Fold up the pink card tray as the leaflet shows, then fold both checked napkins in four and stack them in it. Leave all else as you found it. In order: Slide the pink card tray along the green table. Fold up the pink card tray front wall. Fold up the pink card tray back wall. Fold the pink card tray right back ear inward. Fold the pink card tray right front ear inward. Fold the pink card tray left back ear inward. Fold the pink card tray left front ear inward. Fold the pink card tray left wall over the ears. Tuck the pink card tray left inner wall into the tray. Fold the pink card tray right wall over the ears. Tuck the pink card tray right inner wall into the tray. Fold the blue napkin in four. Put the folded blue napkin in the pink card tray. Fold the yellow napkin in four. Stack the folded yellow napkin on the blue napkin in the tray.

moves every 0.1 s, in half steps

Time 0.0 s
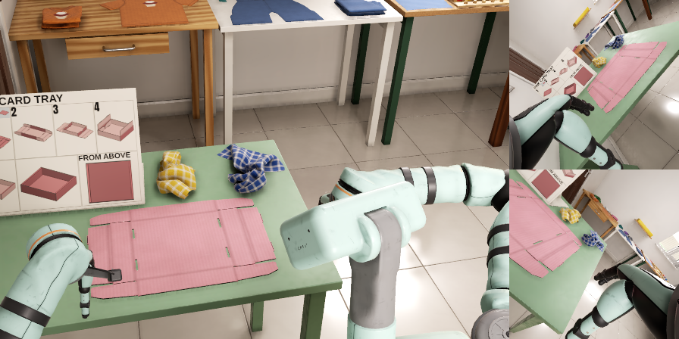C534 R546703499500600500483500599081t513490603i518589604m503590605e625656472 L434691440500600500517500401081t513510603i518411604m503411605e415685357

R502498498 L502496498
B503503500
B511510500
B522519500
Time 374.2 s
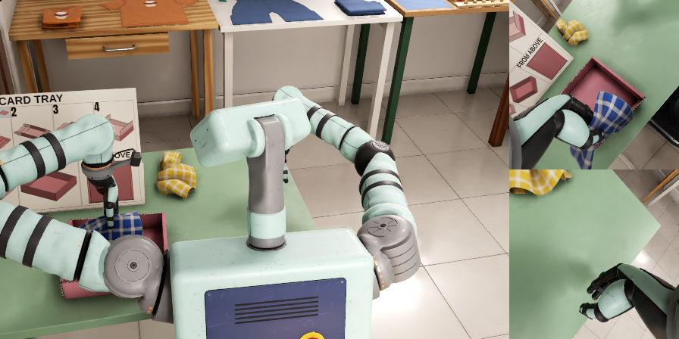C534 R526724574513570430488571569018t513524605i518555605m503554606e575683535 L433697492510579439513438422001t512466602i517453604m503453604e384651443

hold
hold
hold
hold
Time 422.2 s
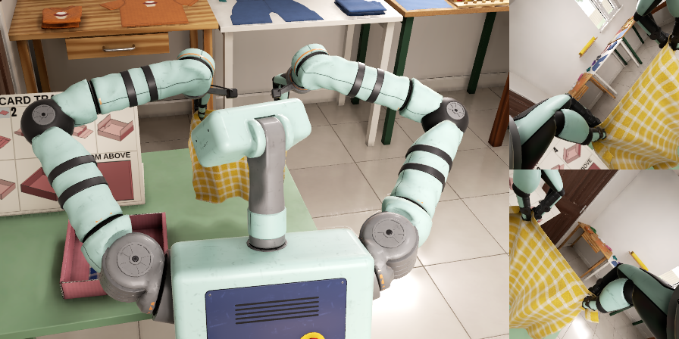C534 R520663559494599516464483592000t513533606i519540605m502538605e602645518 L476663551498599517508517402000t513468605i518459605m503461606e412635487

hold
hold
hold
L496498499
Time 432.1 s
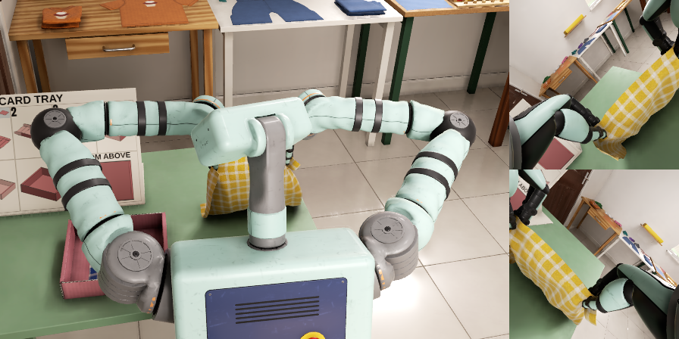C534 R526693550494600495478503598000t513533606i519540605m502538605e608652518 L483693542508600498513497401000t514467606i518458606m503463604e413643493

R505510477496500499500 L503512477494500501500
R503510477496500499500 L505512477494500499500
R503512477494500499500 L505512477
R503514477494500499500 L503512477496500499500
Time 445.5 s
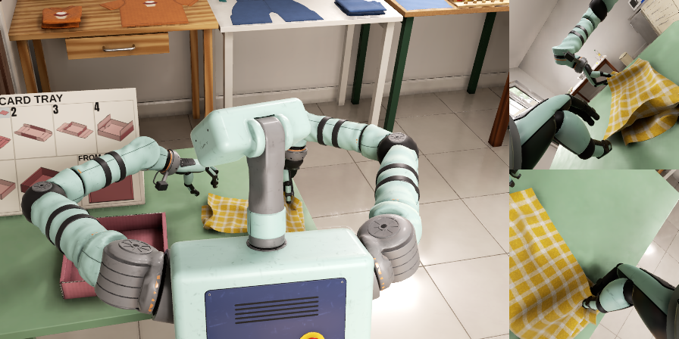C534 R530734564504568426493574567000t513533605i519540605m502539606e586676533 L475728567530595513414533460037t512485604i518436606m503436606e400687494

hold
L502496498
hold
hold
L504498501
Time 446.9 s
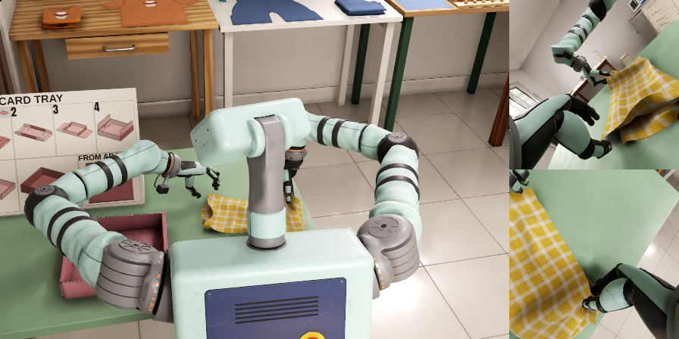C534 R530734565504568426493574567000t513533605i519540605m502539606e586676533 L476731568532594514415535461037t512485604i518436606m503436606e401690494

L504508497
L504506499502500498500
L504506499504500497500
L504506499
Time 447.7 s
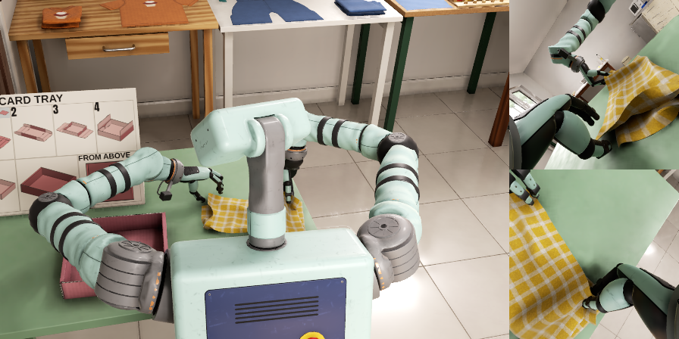C534 R530734564504568426493574567000t513533605i519540605m502539606e586676533 L479734568535592516416539463037t512485604i518436606m503436606e402695494

L510496501
L510496499
L512498498
L512496500
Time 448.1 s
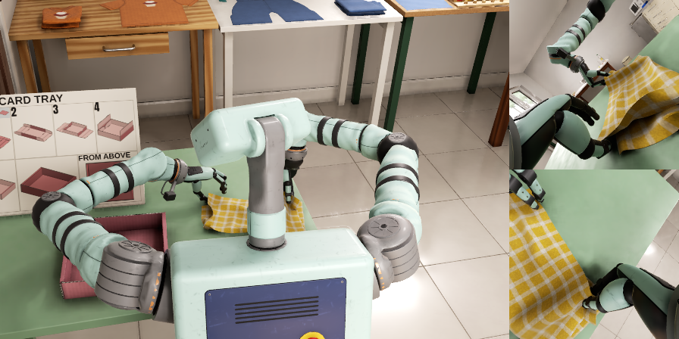C534 R530734564504568426493574567000t513533605i519540605m502539606e586676533 L481734569535592516416539463037t512485604i518436606m503436606e403695495

L512496500
hold
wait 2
L502496498
Lt500498500i500504499m500503499
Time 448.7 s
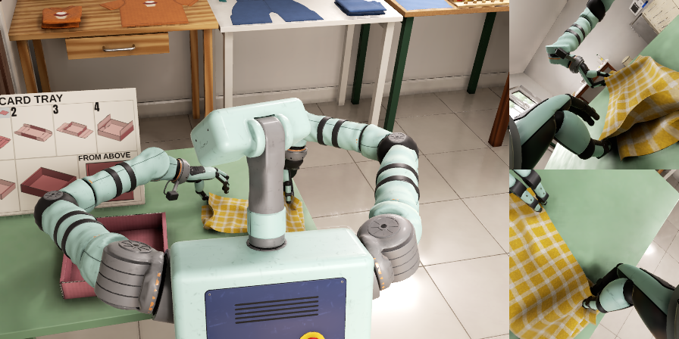C534 R530734564504568426493574567000t513533605i519540605m502539606e586676533 L483734569535592516416539463037t512485604i518436606m503436606e404695496

Lt500495500i500507499m500506499
Li500506500
Lt500496500i500504500m500505500
Lt500497500i500504500m500504500
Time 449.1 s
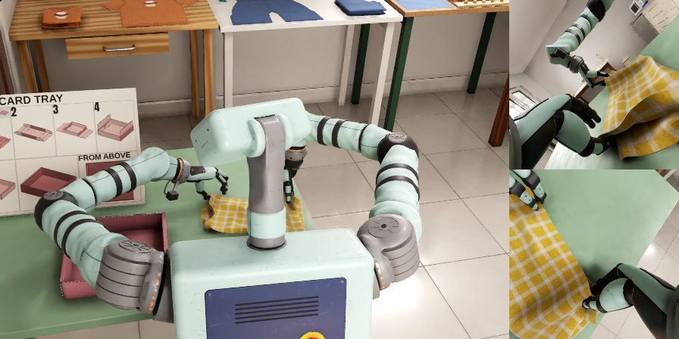C534 R530734564504568426493574567000t513533605i519540605m502539606e586676533 L483734569535592516416539463025t512481604i518443605m503443605e404695496

Lt500497500i500505500m500504500
Lt500497500i500505500m500505500
Lt500497500i500505500m500504500
Lt500496500i500505500m500505500
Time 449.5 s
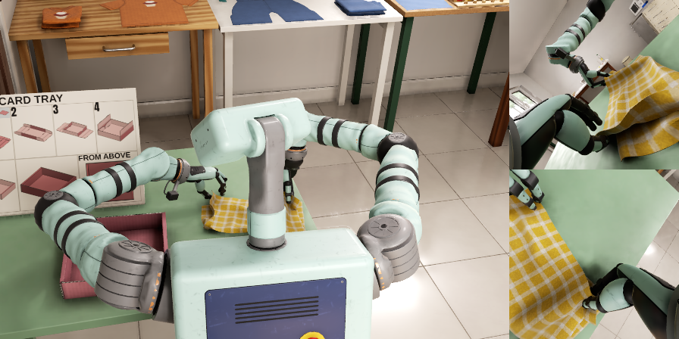C534 R530734564504568426493574567000t513533605i519540605m502539606e586676533 L483734569535592516416539463016t513477604i518449605m503448605e404695496

Lt500496500i500505500m500505500
Lt500496500i500505500m500505500
Lt500496500i500505500m500505500
Lt500496500i500506500m500505500
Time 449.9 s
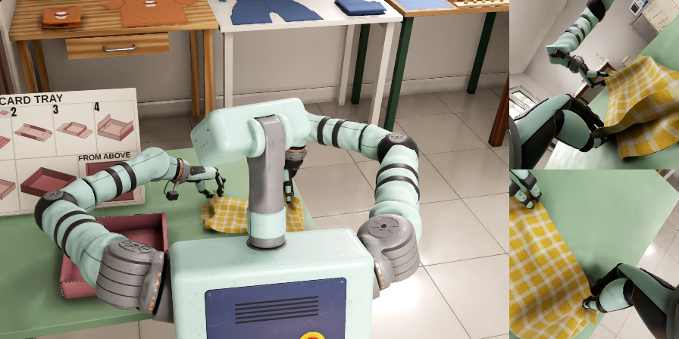C534 R530734564504568426493574567000t513533605i519540605m502539606e586676533 L483734569535592516416539463006t513473604i518455606m503454605e404695496

Lt500496500i500506499m500505500
Lt500496500i500506498m500505500
Lt500496500m500505500
Lt500495500m500504500
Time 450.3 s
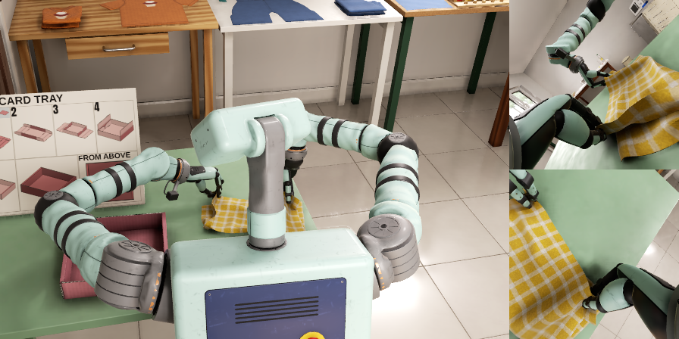C534 R530734564504568426493574567000t513533605i519540605m502539606e586676533 L483734569535592516416539463000t513470605i519459605m503460606e404695496

Lt500494500
Lt500493499
Lt500495499i499500500m500502499
Lt501491497i499504499m501504498
Lt501486495i498507497m501506497
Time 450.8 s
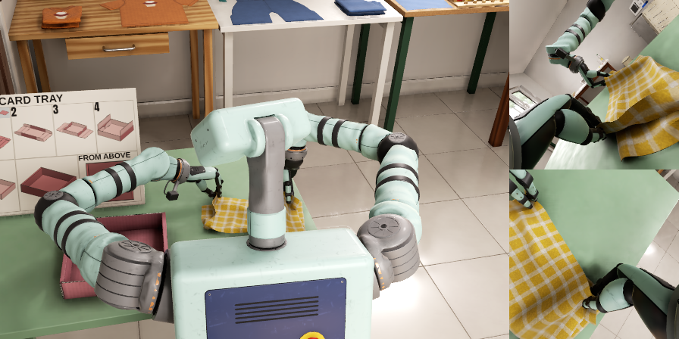C534 R530734564504568426493574567000t513533605i519540605m502539606e586676533 L483734569535592516416539463000t512468605i518458605m503460606e404695496

Lt502484494i498509496
Li499508497m500506497
hold
hold
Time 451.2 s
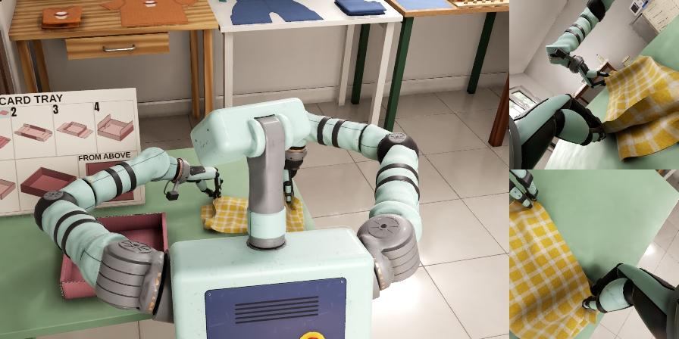C534 R530734564504568426493574567000t513533605i519540605m502539606e586676533 L483734569535592516416539463000t512467605i518459605m502461606e404695496

hold
Li498508497
hold
L499496496
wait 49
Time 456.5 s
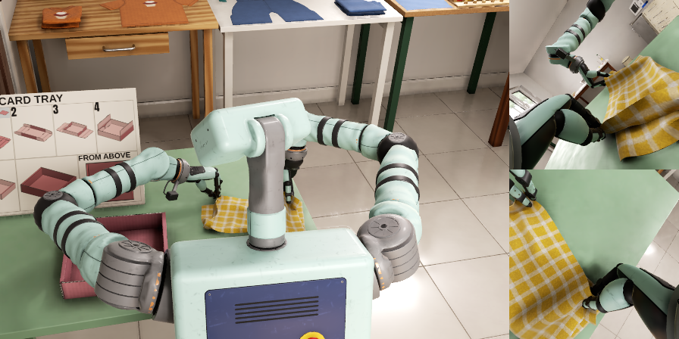C534 R530734564504568426493574567000t513533605i519540605m502539606e586676533 L482734569535592516416539463000t512467605i516459605m502461606e404695496

R501482494504500499500 L499480492500502498500
R501466492508500501500 L496464486501504494500
R503460490510500503500 L498460482503504494500
R502462488510502503500 L497462480503504494500
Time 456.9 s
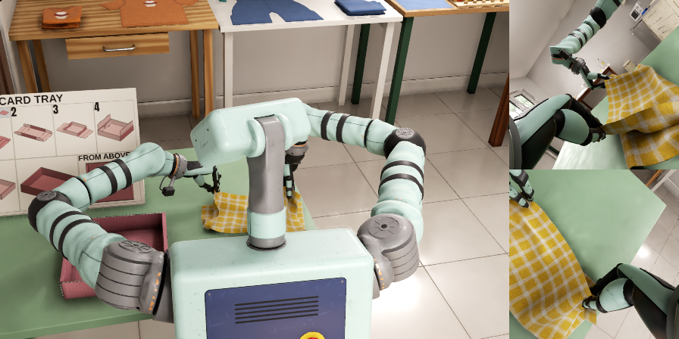C534 R530728563503572431493569572000t513533606i519540605m502539606e589672531 L482727566539590517416543466000t512467605i516459605m502461606e402694494

R503462490508502501500 L498462482501504494500e491490493
R502464488508500501500 L498462484501506494500
R504464485510498501500 L498462482501506494500
R504464483510500501500 L501464478501506494500
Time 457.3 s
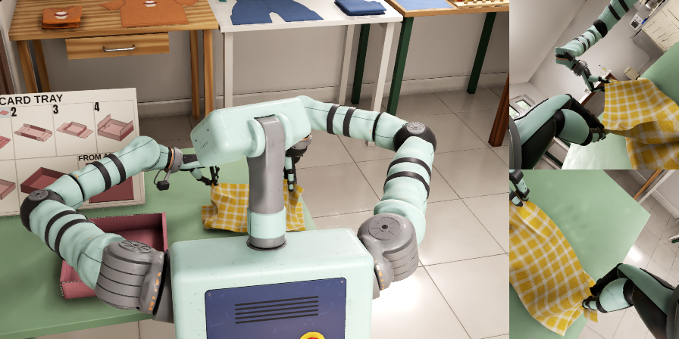C534 R530721561503577437492563577000t513533606i519540605m502539606e594667529 L481720562544588516417547469000t512468605i516459605m502461606e399691492

R503464481510500503500 L501464476503506494500
R505466481512498502500 L501464476503506492500
R505466481512498500500 L501464478503506492500
R503464481510500501500 L501464478503508494500
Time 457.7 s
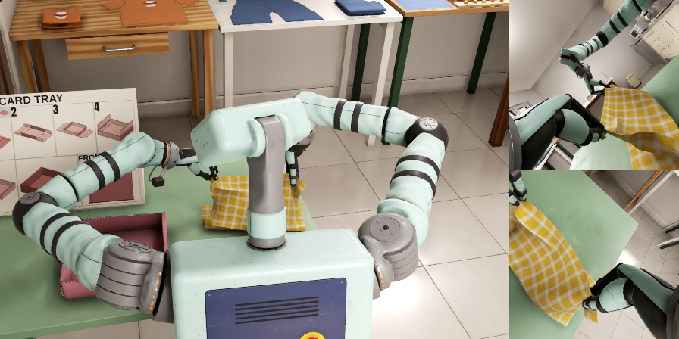C534 R531714557502583444491556583000t513533606i519540605m502539606e598662526 L481712558550585516419552474000t512468605i516459605m502461606e396691489

R503466481510500501500 L501464476501508494500
R503466479510498501500 L501464478501506492500
R503466479512500500500 L503466477503508490500e499518496
R503466481512500500500 L503464477503508490500e502526498
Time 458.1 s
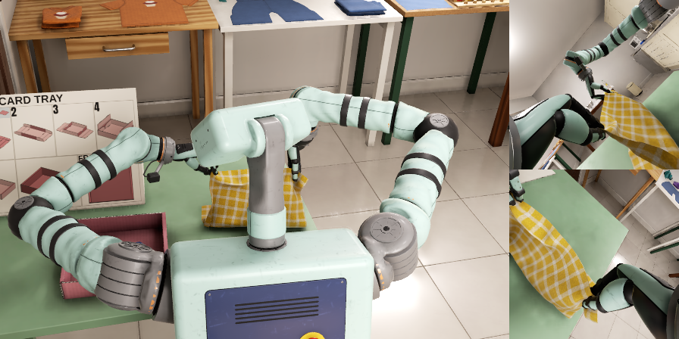C534 R532707553502588453491547588000t513533606i519540605m502538605e602657523 L482704553556582514421558480000t512468605i516459605m502461606e395691487

R503466479510498501500 L503464479503508492500e504526497
R503468481510498501500 L503466479501508492500e506524499
R502480488506500501500 L502478486e504518501
Le505510503
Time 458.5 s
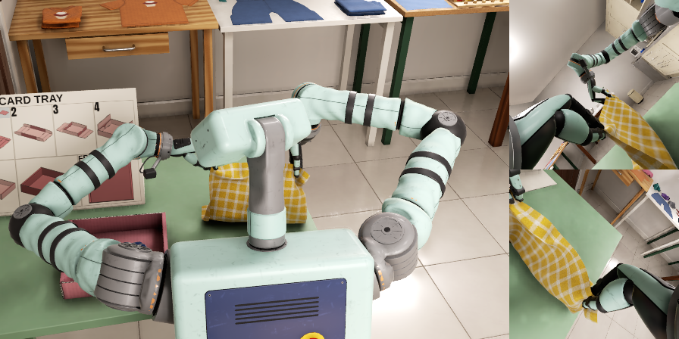C534 R532702550502591458490542590000t513533606i519540605m502538605e604654521 L482699549560579512423561483000t512468605i516459605m502461606e395695486

hold
hold
L502498498502500500500
hold
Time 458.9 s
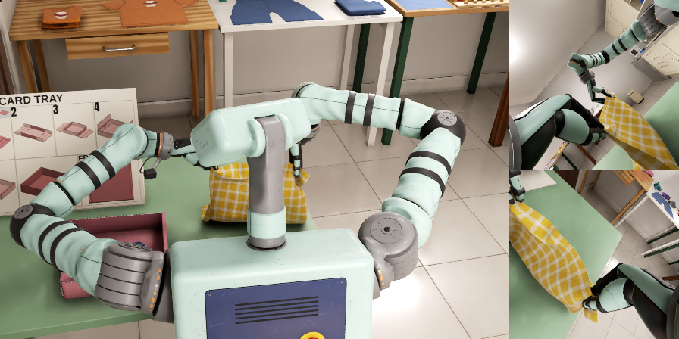C534 R532702551502591458490542590000t513533606i519540605m502538605e604654521 L482699550560579513423562484000t512468605i516459605m502461606e395696486

R502496498
R504496497
hold
hold
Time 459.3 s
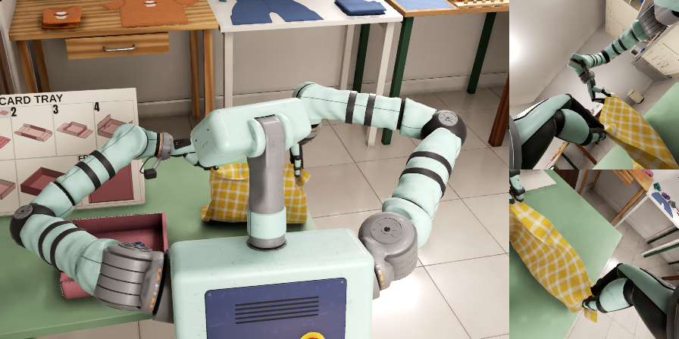C534 R532702551502591458490542590000t513533606i519540605m502538605e604654521 L482699550560579513423562484000t512468605i516459605m502461606e395696486

hold
R500496498
hold
hold
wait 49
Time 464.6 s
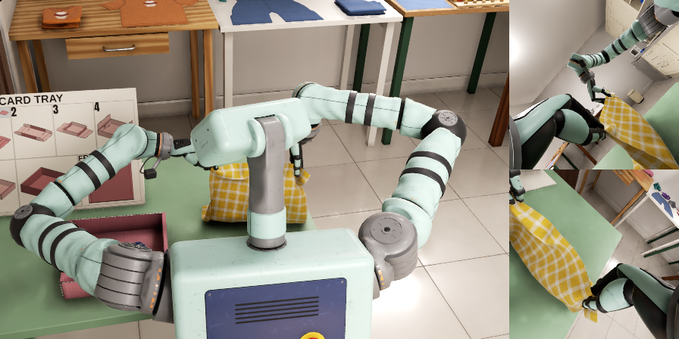C534 R532702551502591458490542590000t513533606i519540605m502538605e604654521 L482699550560579513423562484000t512468605i516459605m502461606e395696486

R503498490502500500500 L501498490510508503500
R503500481504500499500 L501498482519518507500
R503500479506500499500 L503500477523520509500
R503500481504500501500 L503500477523520509500
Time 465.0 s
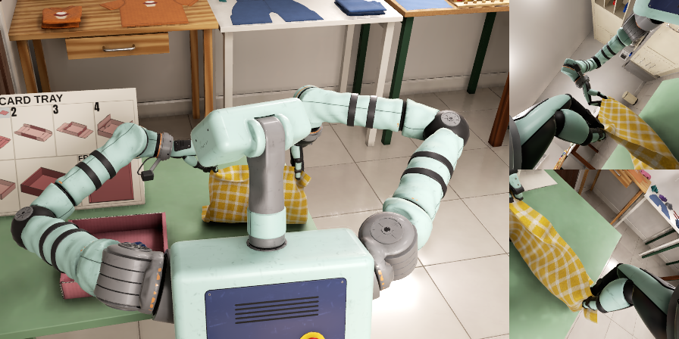C534 R533702548502592460490540591000t513533606i519540605m502538605e606653520 L482699547558579516419559499000t512468605i516459605m502461606e396697486

R503500481504500501500 L503500479524520511500
R503500481504500499500 L503500479524520511500
R503500481504498499500 L503498477523520509500
R503500481504498501500 L503498477521520509500
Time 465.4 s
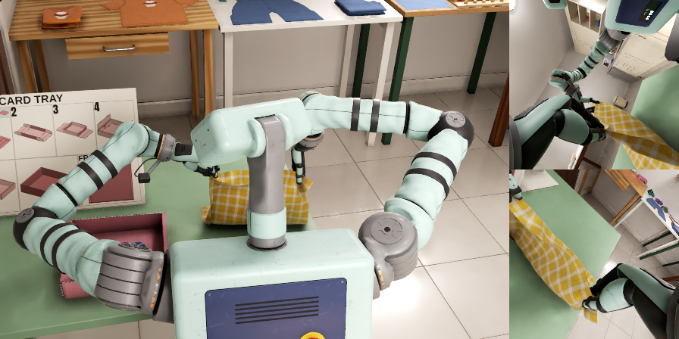C534 R533703544502593463489537592000t513533606i519540605m502538605e608653518 L483700543556580523417551523000t512468605i516459605m502461606e396698487

R503500481504500501500 L503500479521520509500
R503500481504500499500 L503500479523520509500e503494506
R503500479504500499500 L503500479524520511500
R503498479504500501500 L501500480524520511500
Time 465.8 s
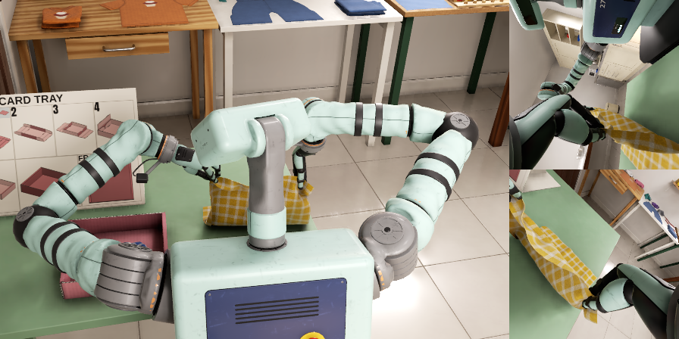C534 R534704540502594467489533594000t513533606i519540605m502538605e609653517 L483701539554579529419539544000t512468605i516459605m502461606e396697487

R503498481504500501500 L501500480523520509500
R503500481504500499500 L503500477523520509500
R503500481504500499500 L503500477521520509500
R503500481504500501500 L501500480521520509500
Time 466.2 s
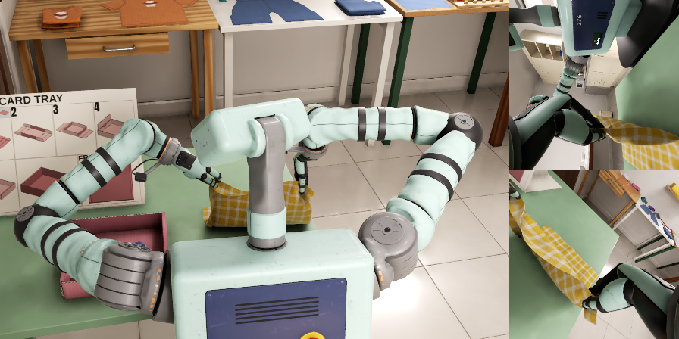C534 R534704537502595469489531595000t513533606i519540605m502538605e611652516 L483701535553578534424526560000t512468605i516459605m502461606e396697488

R503500481504500501500 L501500480524520511500
R503500481504500499500 L503500479524520511500
R503500481504500499500 L503500477523520509500
R501500482504500499500 L501500480521520509500
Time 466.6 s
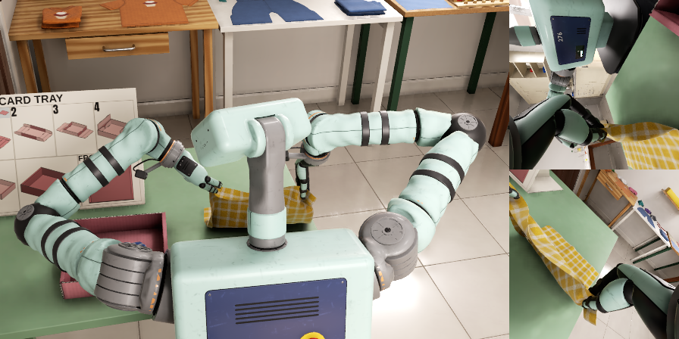C534 R535705533501596473489527596000t513533606i519539605m502538605e612652514 L484702530554574540435506575000t512467605i516459605m502461606e397696488

R500500488 L500498488513512506500
R501498496
hold
hold
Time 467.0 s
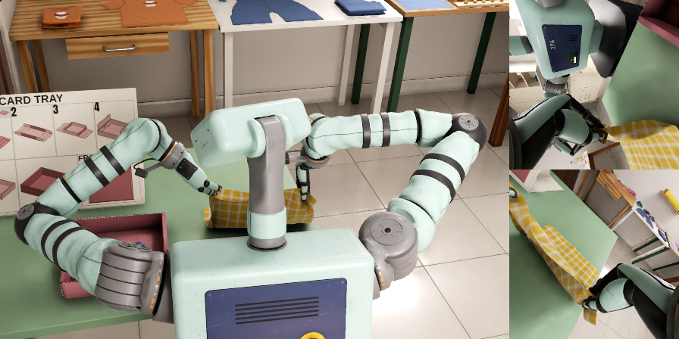C534 R535705532501597474489526596000t513533606i519539605m502538605e612651514 L484702529554573542439500579000t512467605i516459605m502461606e397696488

hold
hold
R497484508502500502500 L497488506504502497500
R493474519504498501500 L492478517507502495500
R491470523506498499500 L491474519507502495500
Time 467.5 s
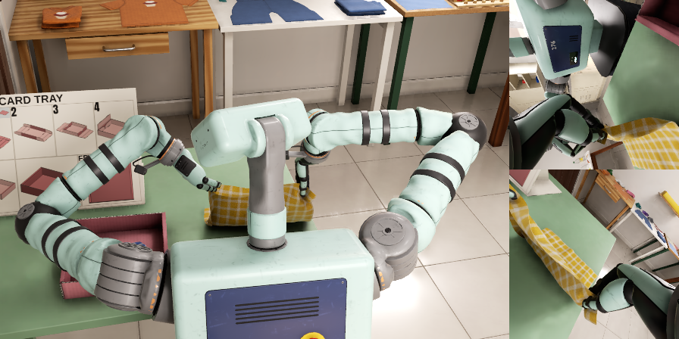C534 R535703534501597475488525596000t513533606i519539605m502538605e612651514 L483700531556571543439499579000t512467605i516459605m502461606e397696489

R491470525506500499500 L491476519508504497500
R493470523506500501500 L491476519508504497500
R493470523506500501500 L491474519510502497500
R491470523 L493474519509502495500
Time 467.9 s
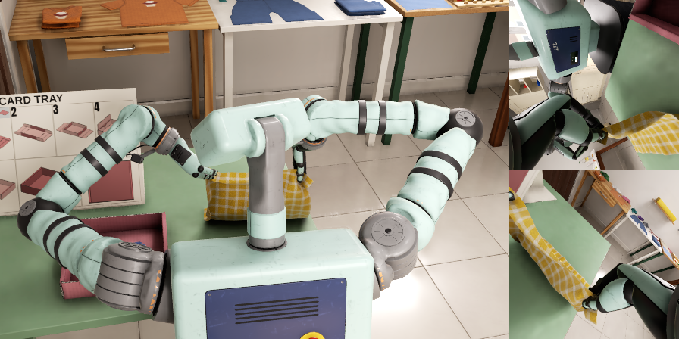C534 R533697540501598479488521597000t513533606i519539605m502538605e610649515 L481695536558567545441497581000t512467605i516459605m502461606e398694490

R491470523504500501500 L491476519507502495500
R493470523506500501500 L489476520508502497500
R493472521506500499500 L492476517508502497500
R496482513 L495484509506502497500
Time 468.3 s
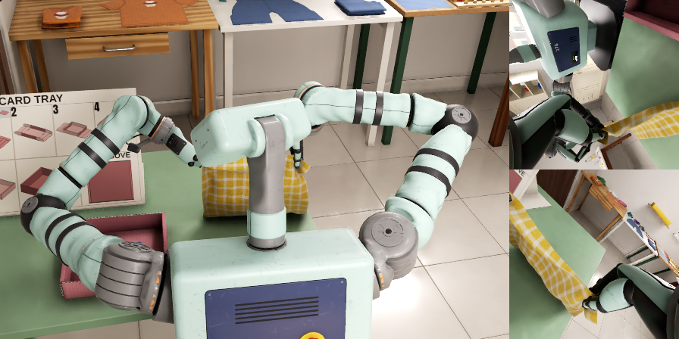C534 R531691546501598482488518598000t513533606i519539605m502538605e607647516 L479690541562562548443494582000t512467605i516459605m502461606e399693492

R500492502 L498492502
hold
hold
hold
